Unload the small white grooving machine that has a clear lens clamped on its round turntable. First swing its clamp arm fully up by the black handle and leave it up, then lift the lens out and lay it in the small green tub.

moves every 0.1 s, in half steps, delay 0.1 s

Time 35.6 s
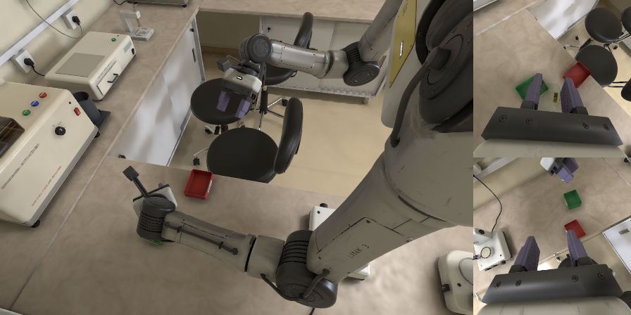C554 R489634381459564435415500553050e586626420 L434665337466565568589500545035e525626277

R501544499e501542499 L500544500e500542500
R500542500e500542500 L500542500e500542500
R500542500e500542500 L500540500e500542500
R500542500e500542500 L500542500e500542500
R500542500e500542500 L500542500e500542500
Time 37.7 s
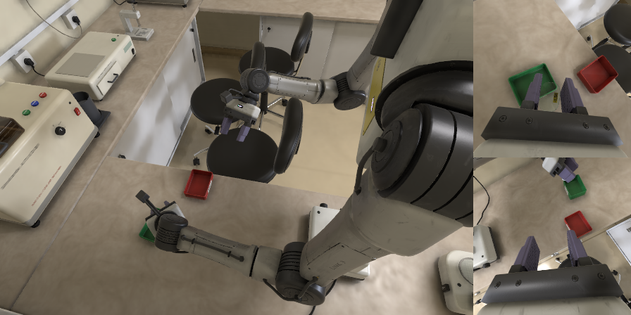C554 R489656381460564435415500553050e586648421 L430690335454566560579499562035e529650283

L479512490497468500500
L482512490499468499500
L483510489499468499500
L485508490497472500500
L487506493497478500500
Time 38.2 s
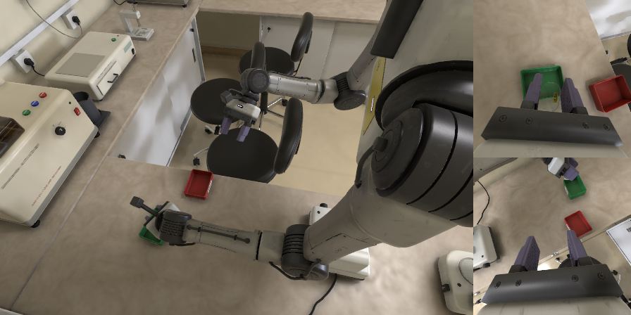C554 R489656381460564435415500553050e586648421 L425693332440567543557499582035e532650295

L493504496499486499500
L497502497e503498520
Le501498510
hold
hold
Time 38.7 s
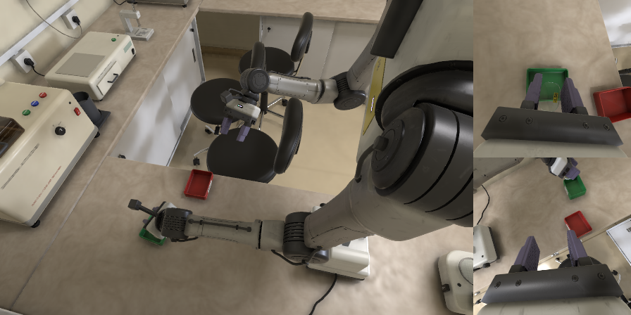C554 R489656381460564435415500553050e586648421 L424694331437568537550500587035e533650299

L490520504499500499500
L479540510497500497500
L474554511496500496500
L477560508
L489560503
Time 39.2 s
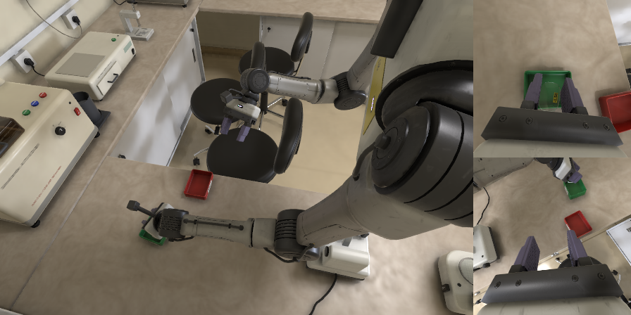C554 R489656381459564435415500553050e586648420 L420703333438570535550500587035e524648301

L497554500499500499500
L501542499
L500526500
L500514500
L500504500500500500509
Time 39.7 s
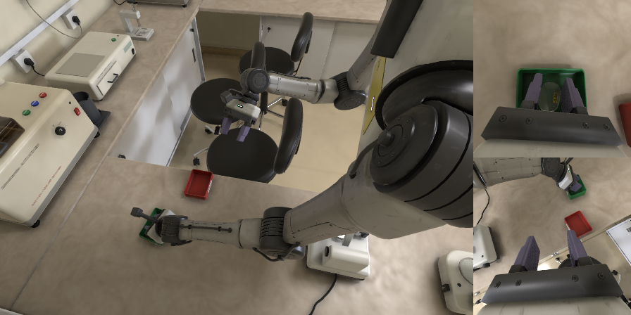C554 R489656381459564435415500553050e586648420 L419714333439571535550500587035e519646300

L500500500
hold
hold
hold
hold
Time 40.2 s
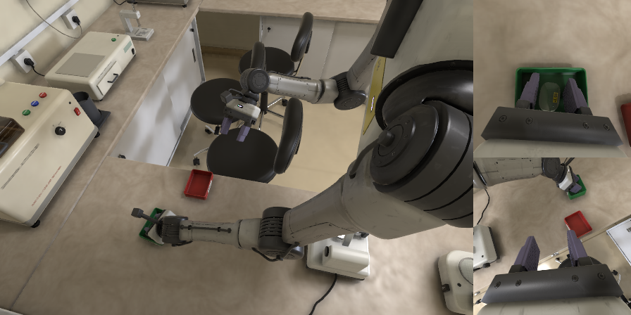C554 R489656381460564435415500553050e586648421 L419714333439571535550500587044e519646300

L500496500
L500480500e510506496
L500462500e520508497
L504440499e531510500
L507420496500500500540e538510502
L518416490501500501540e548512498
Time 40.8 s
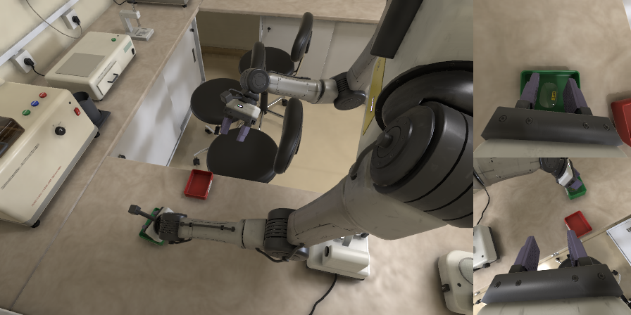C554 R489656381460564435415500553050e586648421 L419704333439571535550500587044e525648300

L527422485503500503540e551512492
L528440483503500503540
L520460489501500504540
L509480494501500501537
hold
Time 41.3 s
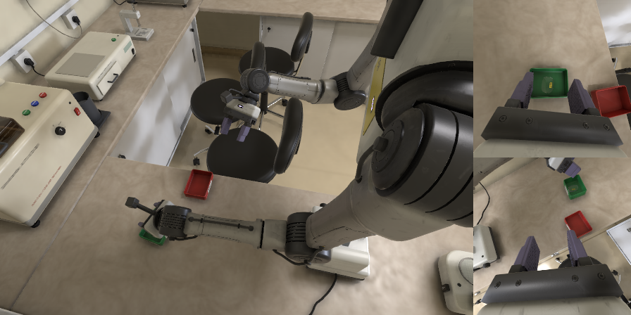C554 R489656381460564435415500553050e586648421 L425687329437569536550501587070e535650299

hold
L500500500
hold
hold
hold
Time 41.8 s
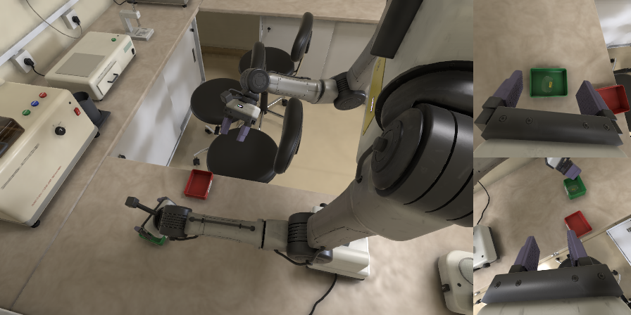C554 R489656381460564435415500553050e586648421 L425687329437569536550500587094e535650299

hold
hold
hold
hold
hold
